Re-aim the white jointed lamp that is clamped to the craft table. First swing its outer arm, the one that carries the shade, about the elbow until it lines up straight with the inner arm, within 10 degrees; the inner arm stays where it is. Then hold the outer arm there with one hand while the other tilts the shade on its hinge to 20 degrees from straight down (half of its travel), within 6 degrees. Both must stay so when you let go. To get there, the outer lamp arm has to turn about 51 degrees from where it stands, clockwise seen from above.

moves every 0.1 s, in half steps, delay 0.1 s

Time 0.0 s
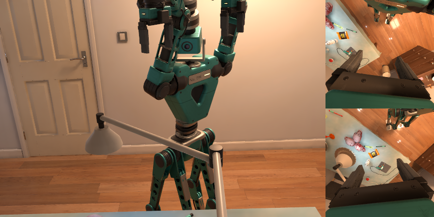C521 R494553513500600500572500569094e513533574 L567553574500600500572500569094e583533636

hold
R498504490498488500500
R493510477498470500500
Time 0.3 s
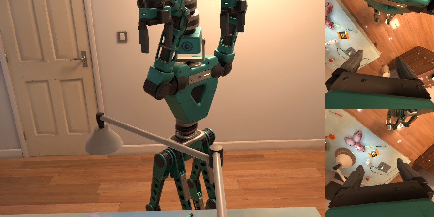C521 R493553512500600500572500570094e513533574 L567553574500600500572500569094e583533636

R487516458496450501500
R481520441495434503500
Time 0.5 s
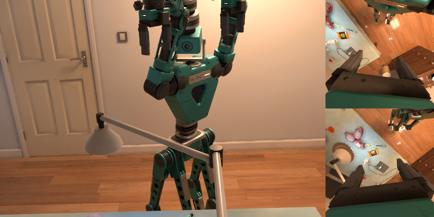C521 R492554509500600499560501580094e512533573 L567553574500600500572500569094e583533636

R479522431493424506500e486502456
R477524423491418506500e494508444
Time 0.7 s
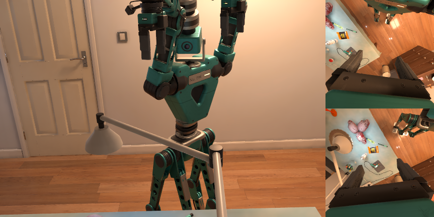C521 R490557502499600496536504593094e509533570 L567553574500600500572500569094e583533636

R476524419491414508500e483510442
R476524417493414508500e469508443
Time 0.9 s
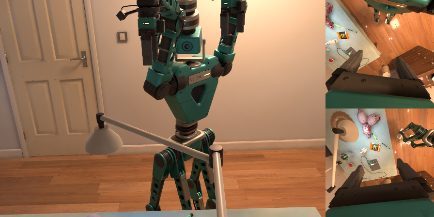C521 R488559493498600493505507600094e508533564 L567553574500600500572500569094e583533636

R474524416494414510500e471512441
R474524416492414512500
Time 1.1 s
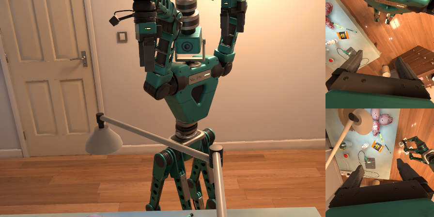C521 R485562484498599490472509595094e505535557 L567553574500600500572500569094e583534636

R476524419493414514500
R477524421493414514500
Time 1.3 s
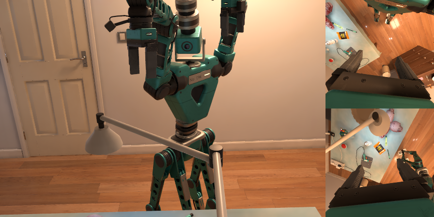C521 R482565474497599487441509581094e501536550 L567553574500600500572500569094e583533636

R477524423493414514500
R478526427493416516472
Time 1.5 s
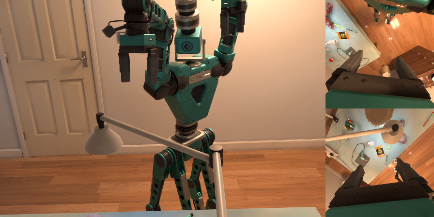C521 R479567466497599483418507557094e496539544 L567553574500600500572500569094e583533636

R479526433494416518500
R482526436494416520500e485536450
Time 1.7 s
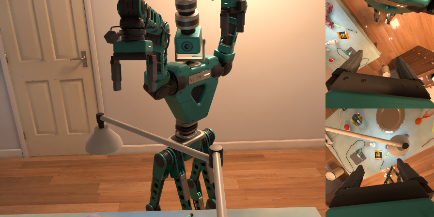C521 R477570458497598480404502527094e492542538 L567553574500600500572500569094e583533636

R484526444494416522500e491534457
R487528450495416524500
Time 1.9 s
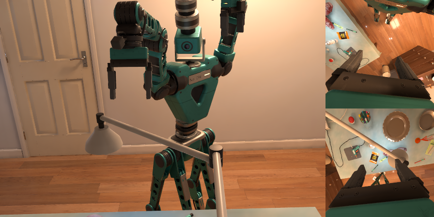C521 R475573451496597477400495495080e490546532 L567553574500600500572500569094e583533636

R489526459494420522500
R492524471496428519500
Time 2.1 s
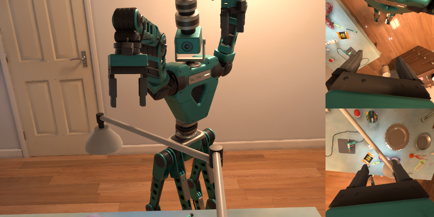C521 R474577445495596474408486464066e489550528 L567553573500600500572500569094e583534636

R496520482498442517500e506500499
R497516488497456515500e509496502
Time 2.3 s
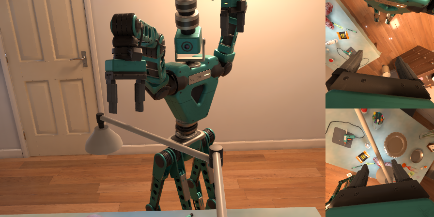C521 R473579443496596472421479442066e488551527 L567553574500600500572500569094e583534636

R499510494498474509500
hold
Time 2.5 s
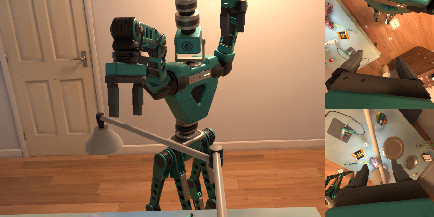C521 R473581442495595470432475431066e489550527 L567553574500600500572500569094e583533636

hold
R500498500500500500500
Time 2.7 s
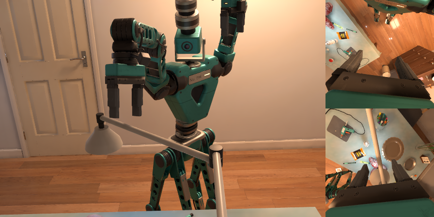C521 R472581442495595470433474430066e489550527 L567553574500600500572500569094e583533636

hold
R500500500500500500460 L500500500500500500460
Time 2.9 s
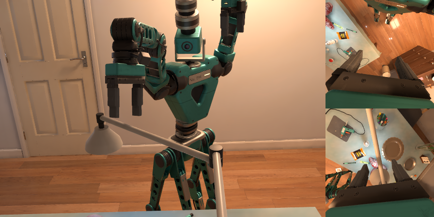C521 R473581442495595470433474430066e489550527 L567553574500600500572500569094e583533636

R499518496500500500460 L497504495498500502460
R497542488500500500460 L495512485495500505460
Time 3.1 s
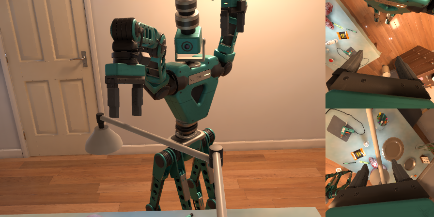C521 R472581441495595470433474430066e489550527 L567553573500600500572500569088e583533636

R497552484500500500460 L492520473492500510460
R495550487500498500460 L490526465490500512460
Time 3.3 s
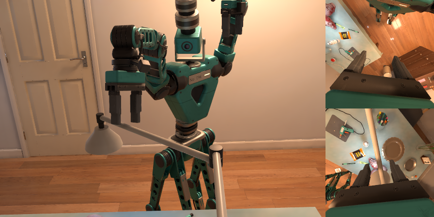C521 R472587440495595470433474430051e489550527 L566555571497600497572504569070e584534636

R496532493500498500460 L487530460486502513460
R500512498500500500463 L486532456485502516460
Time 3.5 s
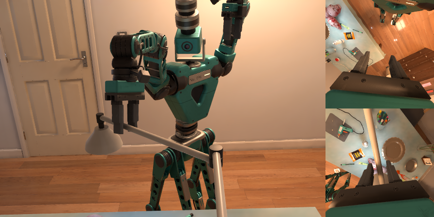C521 R472592439495595470434474430033e490551527 L565558567492599493572510568052e586534635

L486534454485500516460e519506494
L488536453487500515462e517508492
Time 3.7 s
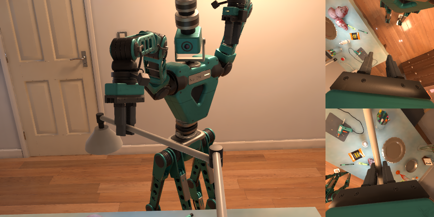C521 R471593439495595470434474430018e490551526 L563561562486598488572519567034e589535635

R499500506500508498500 L488536452487502515500e520510490
R499500516499518494500 L489536451485502516500e524512487
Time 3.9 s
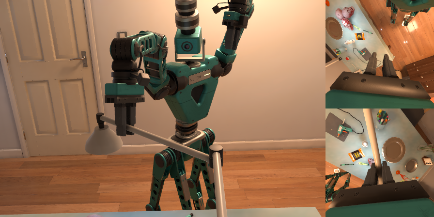C521 R471593439495595469433474430018e490551526 L562566557481597483571526566016e591536634

R506500527499526494500 L488536453485500516500e524512487
R514500536501532496500 L486534456485500516500e523514485
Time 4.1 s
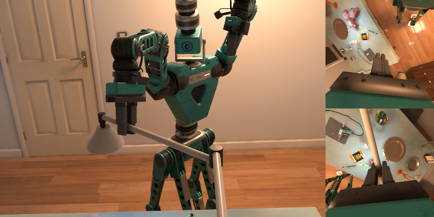C521 R473592440495595469428475435018e491550528 L561570551475594478569534564000e593537632

R519500539501538494500 L486534456485502516500e523516483
R521500542498544492500 L486534456485502516500e522518481
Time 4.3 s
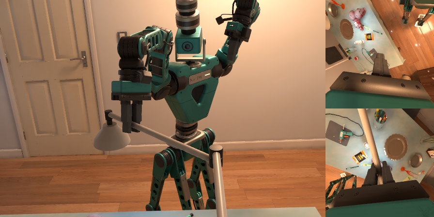C521 R476592443493595470422476442018e494547531 L560574545469591473567541562000e596539630

R526500544498548492500 L486534456487500515500e522518479
R528500543496548493500 L486532456485500516500e522520477
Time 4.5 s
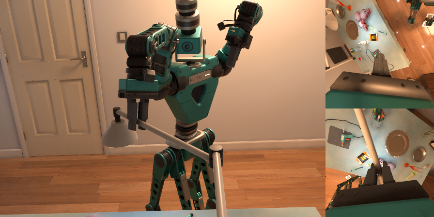C521 R480592447491595471415477453019e499545534 L558578540463587469565548559000e598541628

R527500541496548491500 L484532456485500516500
R529500539496550491500 L485532458485500516500
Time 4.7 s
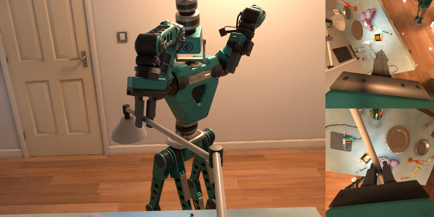C521 R484593450488595471409478465021e505544537 L557582534458583464562555556000e601543625

R531500538496550491500 L485532460485502516500
R533500538494550491500 L485530460485502516500
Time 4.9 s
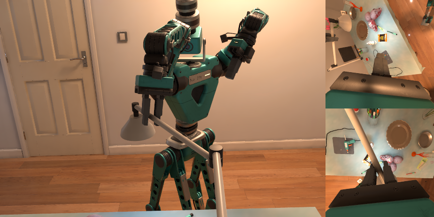C521 R489593453486595473405480478023e510544540 L556586529453578460558562553000e603546623

R534500536494552493500e547504527 L485528460485500516500
R534500536494552493500 L484526463487500515500
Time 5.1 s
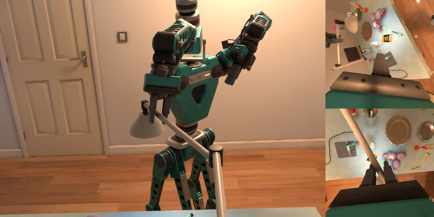C521 R494593456484595474402481492025e516545542 L554590524448573456554568549000e606550619

R536500535494552491500 L482524463487500515500
R536500535494552491500 L484524465485500514500
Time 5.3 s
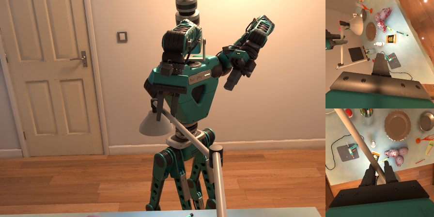C521 R499593458482595475402483505028e520546544 L553593519444568453550574546000e608553616

R536498533494552493500 L483522467485502514500
R538498533492554493500 L481520469485502516500
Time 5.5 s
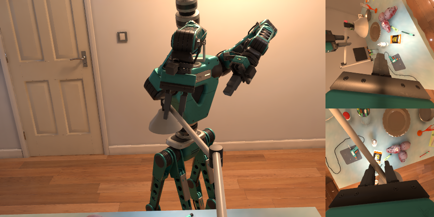C521 R504593460480595477403485519030e525547546 L551596515440562449546579541000e610558613

R540498532492554493500 L482518471485500516500e511538475
R539498530492554493500 L482516473485500516500
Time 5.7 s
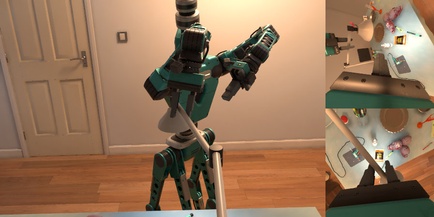C521 R510593462479595478406486532033e529549547 L549598511436555446541583536000e612563610

R541498528492556493500 L480512476485500516500
R547498527493554495500 L479510478485500516500
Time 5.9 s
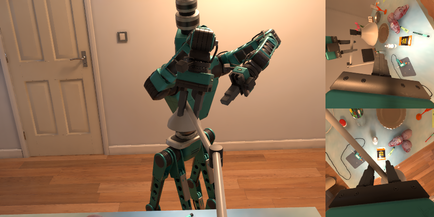C521 R515593463477595480411488544035e532552547 L547601507433548444536588532000e613567607

R544498525493548497500 L480508482487502515500
R536498523493542497500 L481506486488502513500
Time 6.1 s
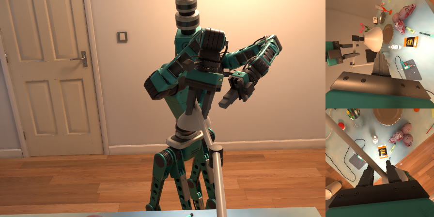C521 R521593463476595482417489555037e535554547 L545602504430541442531591527000e614573604

R519498514498524498500 L484502493488500511500
R502498502502502502500 L487498499491500508500
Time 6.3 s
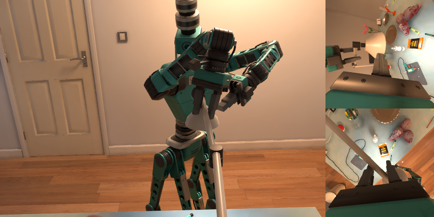C521 R525593464475595483421489560037e536557546 L543603501428535440527594523000e615578602

R497498497508474507500 L492498500495500505500
R497498495513452512500e487490495
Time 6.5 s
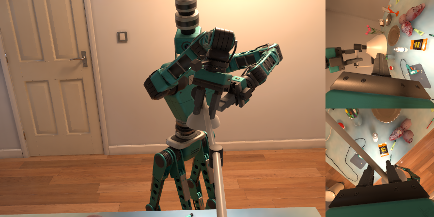C521 R525593463475595484417487554034e536557544 L542602502427531439524595520000e615582600

R497498497517442513500
R498498498517438511500
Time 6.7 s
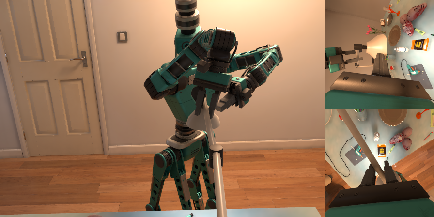C521 R525593463474595484407480532025e534556544 L542603501427531439524595520000e615582600

R498500500512456508500
R497500503505484505500
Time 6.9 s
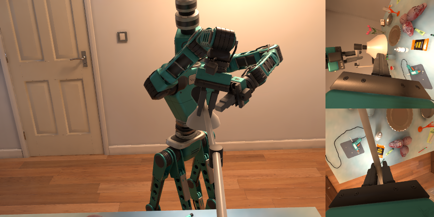C521 R525592463475595484403476508017e533555544 L542603501427531439524595520000e615582600

R497502503
hold
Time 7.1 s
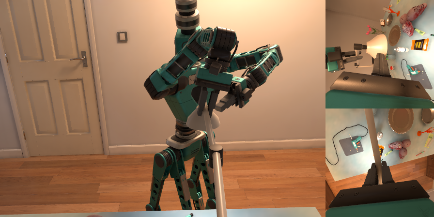C521 R525592463474595484404474504015e533555544 L542603501427531439524595520000e615582600

hold
hold
L483510485
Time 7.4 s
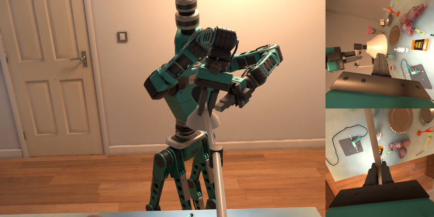C521 R525592463474595484404474504015e533555543 L542603501427531439524595520000e615582600

L465518471
L464522473
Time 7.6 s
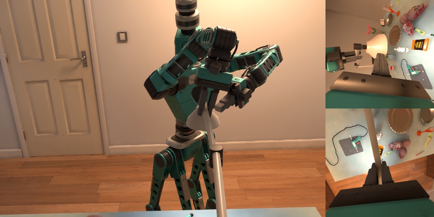C521 R525592463474595484404474504015e533555543 L540604500427531439524595520000e614583599

L478518482
L484518485
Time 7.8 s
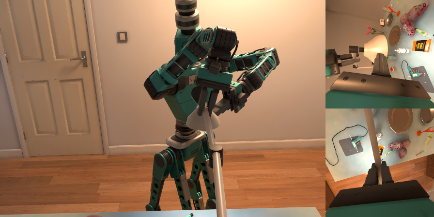C521 R525592463473595484404474504015e533555544 L536606497427531440524595520000e610585595

L482522481
L482520481
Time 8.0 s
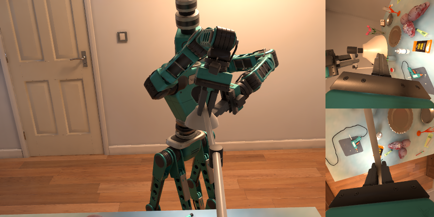C521 R525592463473595484404474504015e533555543 L535607496426530439523595520000e609587594

L484520483
L489516488
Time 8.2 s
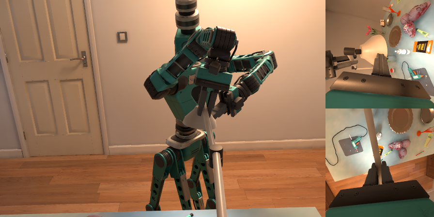C521 R525592463473595484404474504015e533555543 L533608495426530440523595520000e607588593

hold
hold
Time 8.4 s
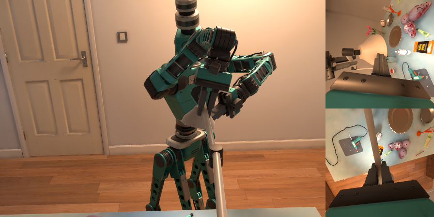C521 R525592463473595484404474504015e533555543 L532609494426530439523595519000e607589592

L492514490
L489516488
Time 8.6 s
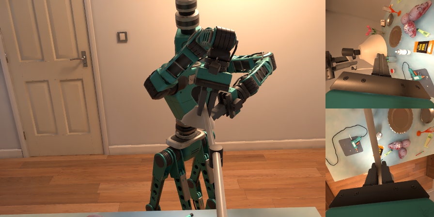C521 R525592463473595484404474504015e533555543 L532609494426530439523596519000e607589592

hold
hold
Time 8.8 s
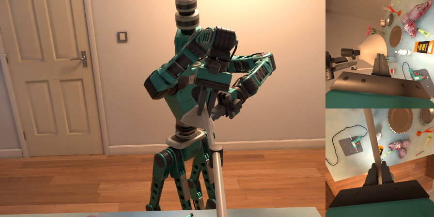C521 R525592463473595484404474504015e533555543 L532609493426530439523596519000e606589592

hold
R500504502500502498540 L509510504
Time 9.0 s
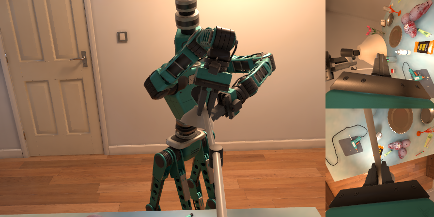C521 R525592463473595484404474504015e533555543 L532609493426529439523596519000e606589592

R500504502500502498540 L526504517
R500504502500502500540 L544488535e544474533
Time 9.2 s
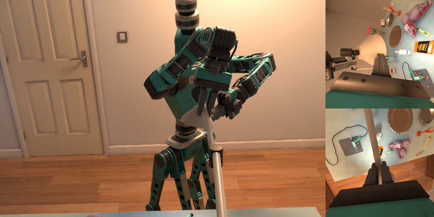C521 R525592463474595484403474504015e533555544 L532610494426530439523595519000e607589592

R500502502500502500540 L560480549500500498540
R505488503500500500540 L565476554500500500540
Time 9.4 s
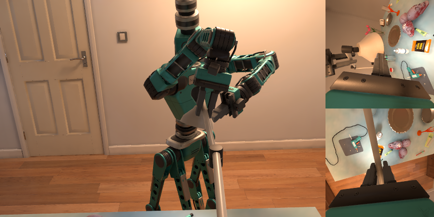C521 R525592463474595484403474504026e533555544 L537609497427531439523595520000e612587596

R508476507500500500540 L560476551500500500540
R508458517498500500540 L550482540500500500540
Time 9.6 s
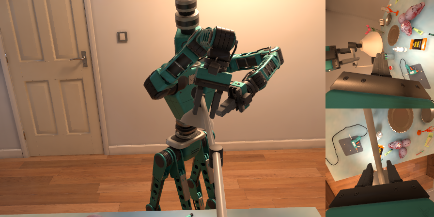C521 R525591463474595484403474504044e533554544 L544607503427531439523595520004e619585602

R508442529500500500540 L535488529502500500540
R507440541500500500532 L518494517502502500540
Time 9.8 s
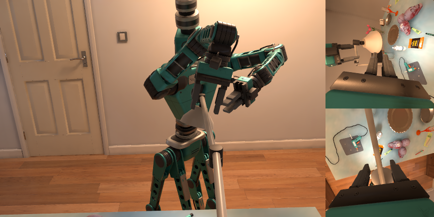C521 R526587465474595484404474504062e532553545 L550604508427530439523595520022e624583607

R502450547 L505498505500502500540
R500460539 L500500498500500500540
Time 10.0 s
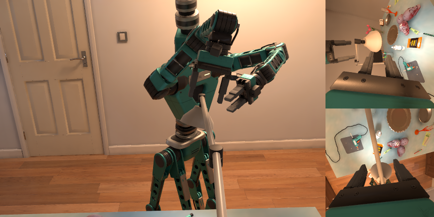C521 R527580469474595484404474504080e532551548 L552603510427531439524595520040e625583609

R502472526 L500500498500500500540
R501486512 L500502498500500500536
